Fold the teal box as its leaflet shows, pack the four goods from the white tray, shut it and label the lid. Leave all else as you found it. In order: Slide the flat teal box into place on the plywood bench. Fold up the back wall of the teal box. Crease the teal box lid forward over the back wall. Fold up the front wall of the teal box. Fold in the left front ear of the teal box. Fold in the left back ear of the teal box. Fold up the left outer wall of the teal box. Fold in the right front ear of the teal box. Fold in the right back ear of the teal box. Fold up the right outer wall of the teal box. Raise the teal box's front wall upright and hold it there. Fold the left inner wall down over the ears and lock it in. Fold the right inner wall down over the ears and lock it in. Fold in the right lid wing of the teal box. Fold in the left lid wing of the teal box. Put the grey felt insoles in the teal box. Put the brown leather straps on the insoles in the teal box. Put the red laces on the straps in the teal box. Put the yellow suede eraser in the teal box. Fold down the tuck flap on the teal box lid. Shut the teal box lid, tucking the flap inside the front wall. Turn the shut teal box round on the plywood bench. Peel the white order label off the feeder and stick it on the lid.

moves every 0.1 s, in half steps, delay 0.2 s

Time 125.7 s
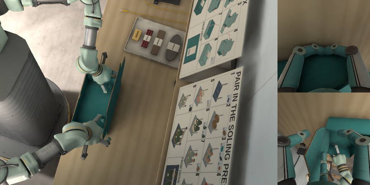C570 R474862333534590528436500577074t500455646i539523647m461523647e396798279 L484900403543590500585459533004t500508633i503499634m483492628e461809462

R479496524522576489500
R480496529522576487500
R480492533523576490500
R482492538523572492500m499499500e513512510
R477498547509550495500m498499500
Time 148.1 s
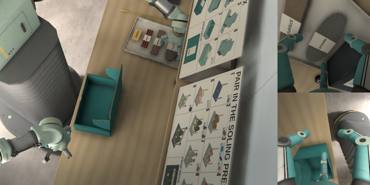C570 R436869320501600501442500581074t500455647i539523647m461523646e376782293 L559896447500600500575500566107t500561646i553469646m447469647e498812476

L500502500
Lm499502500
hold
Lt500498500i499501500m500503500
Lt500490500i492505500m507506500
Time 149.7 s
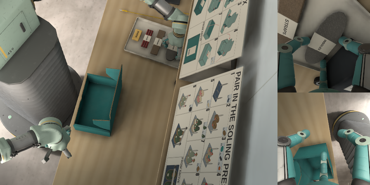C570 R436869320501600501442500581074t500455647i539523647m461523646e376782293 L559897447501600499575500566074t500546646i538479647m462476647e498814475

Li485506497m512506498
hold
hold
L495476502502500501500
L490456504501500496500m511504498
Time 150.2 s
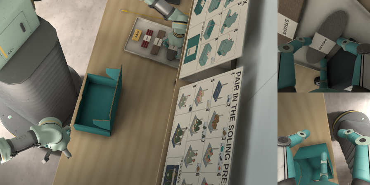C570 R436869320501600501442500581074t500455647i539523647m461523646e376782293 L559897447501600499575500566067t500542646i536481646m465479646e498814475

L484440507499500487500
L475432507496498473500i486504497
L468434511493500465500m511503498
L461430506490500459500i487503497e471436609
L452408500489500457500m512502497e465444609
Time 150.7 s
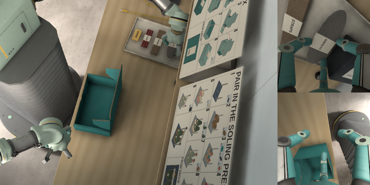C570 R436869320501600501442500581074t500455647i539523647m461523646e376782293 L557888448511599499575492566065t500541646i535482646m465479646e496804488

L437390490490500459500i487503497e461452601
L403402478494498483500e469460572
L369432466500496506500e481468537
L343466460503496529500t500497500i486503497e495472502
L332486458508496540500
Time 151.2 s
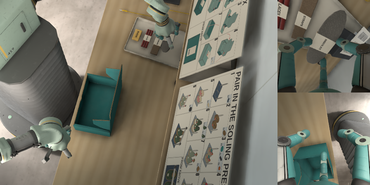C570 R436869321501600501442500581074t500455647i539523647m461523646e376782293 L545872446530595494572481567064t500541646i535481646m466479646e489795506

L326494456509496542500
L324496455508496540500t500498499
L322496456506496533500
L322498456505496526500
L321498458504496517500
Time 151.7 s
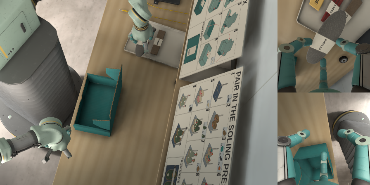C570 R436869320501600501442500581074t500455647i539523647m461523646e376782293 L513870437507600499572496569064t500541646i534481646m466479646e490792504

L322498456502496512500i486503497e518496449
L324498450500496504500m512502498e524494425
L330498440499496504500
L344498415499494502500t500499500i485503497
L367498390
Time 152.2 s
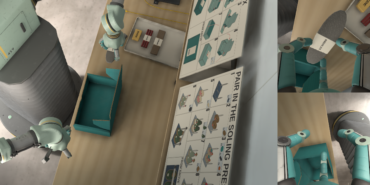C570 R436869321501600501442500581074t500455647i539523647m461523646e376782293 L480870428501600500571500571064t500541645i534481646m466478646e493791493

L400498363499494502500e517504308
L434498344499494502500
L469498332
L497498326499494502500
L525496327
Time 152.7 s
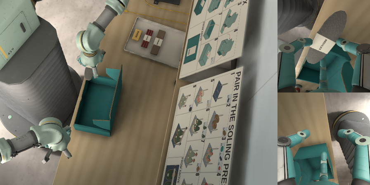C570 R436869320501600501442500581074t500455647i539523647m461523646e376782293 L462871403500600500568500573064t500541646i534481646m466478646e497791460

L546500333500496500500
L556516346498496499500i485502496m513503497
L556538367498496499500
L541572409
L524598451
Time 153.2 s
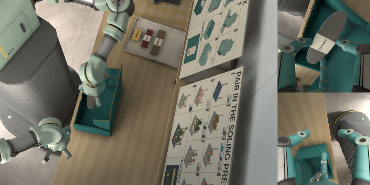C570 R436869320501600501442500581074t500455647i539523647m461523646e376782293 L469872371499600501566500575064t500541646i533481646m466478646e492794435

L511610483
L505608498t500499500
L501590503
L499568504
L499540504
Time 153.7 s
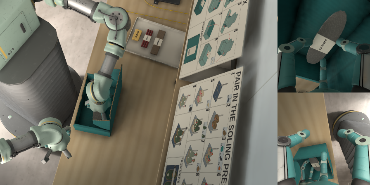C570 R436869320501600501442500581074t500455647i539523647m461523646e376782293 L473891365499600500565500576064t500541646i533481646m466478646e490808429

L499520504
hold
hold
hold
hold
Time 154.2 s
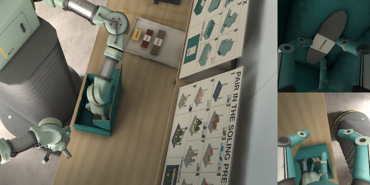C570 R436869320501600501442500581074t500455647i539523647m461523646e376782293 L472897365500600500565500576064t500541646i533481646m466478646e489812428

hold
hold
L502496505
hold
Li485501497
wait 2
Li490502498m509502498
Lt501500500i497501500m503501500
Lt500501500i501500500m499500500
Lt500503500i502499500m498499500
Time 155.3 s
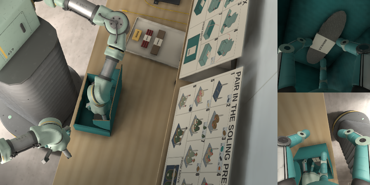C570 R436869320501600501442500581074t500455647i539523647m461523646e376782293 L473897365500600500565500576064t500541646i533481646m465478646e490812429

Lt500504500i502498500m497498500
Lt500505500i503497500m497497500
Lt500505500i506496500m495497500
Lt500504501m496498500
Lt500502501i503498500
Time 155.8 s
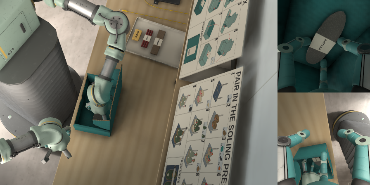C570 R436869320501600501442500581074t500455647i539523647m461523646e376782293 L473897365500600500565500576073t500546646i538478646m462477646e490812429

Lm499500500
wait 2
L499476502m500501500
L499450502t500496500i495503500m505504500
L499414502i498501500m502502501
L495388507t500496500i495503500m505503500e504424510
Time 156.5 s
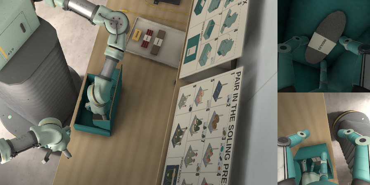C570 R436869320501600501442500581074t500455647i539523647m461523646e376782293 L473896365500600500565500576080t500549647i541476646m458476646e490810429

L482378529500506500500t500499500i500500501m500500501e507410525
L462382558500514500500i501500500e512412544
L438412596500526500500i501499500m499499500e516428561
L422444624500532500500e520450573
L417470646500538500500e522470580
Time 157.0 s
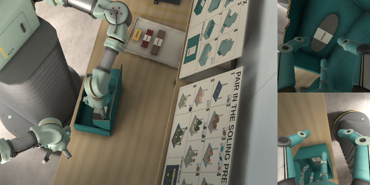C570 R436869320501600501442500581074t500455647i539523647m461523646e376782293 L470876369500600500568500573073t500545647i539478647m461478647e492795435

L423484659500540500500
L441490666502542501500
L465492671502542501500
L499494674502542501500
L528496671502542501500e508484678
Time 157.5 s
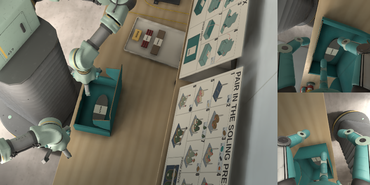C570 R436869320501600501442500581074t500455647i539523647m461523646e376782293 L456871396500600499584500554074t500545647i539477647m461477647e496790453

L563498659502542501500e493484698
L591498643502544501500e478484705
L618498619500544500500e463488688
L638498597500544500500e458500662
L652498579500542500500e460518631
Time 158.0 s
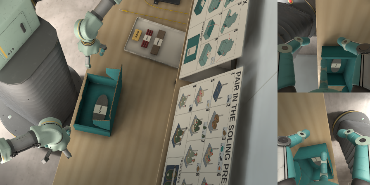C570 R436869320501600501442500581074t500455647i539523647m461523646e376782293 L464870426500600500596500529074t500545647i539477647m461477647e494787489

L661498567501542498500e467526599
L664498564501540496500e474532576
L665498562500542494500e481524548
L665498562502542490500
L665498562501542487500
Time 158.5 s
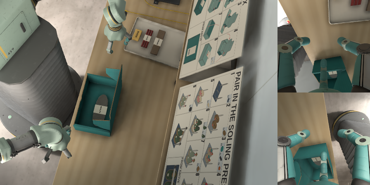C570 R436869320501600501442500581074t500455647i539523647m461523646e376782293 L493870441500600499600500503074t500545647i539477647m461477647e487791509

L664496560501540487500e499518508
L660498558499540487500
L641516553502534490500
L615534542500530494500
L573550527503520499500
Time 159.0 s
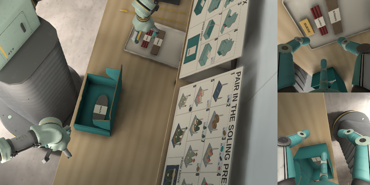C570 R436869321501600501442500581074t500455647i539523647m461523646e376782293 L525871453506600499597494477074t500545647i539477647m461477647e486794512

L540552514501512503500
L513540505
L502522501
L498506499500500500500
hold
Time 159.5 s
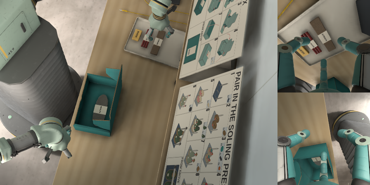C570 R436869321501600501442500581074t500455647i539523647m461523646e376782293 L537879458505600499594495466074t500545647i539477647m461477647e489798508

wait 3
L496498499
L494496498
hold
hold
L496496499
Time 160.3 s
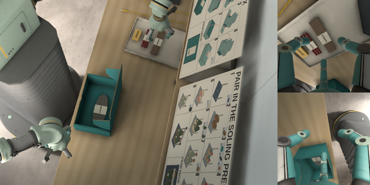C570 R436869321501600501442500581074t500455647i539523647m461523646e376782293 L537880457505600499594495467074t500545647i539477647m461477647e489798508

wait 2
L500512500500500504500
L501528503501500507500
L503548503503500510500
L503560503
L499564502502500505500
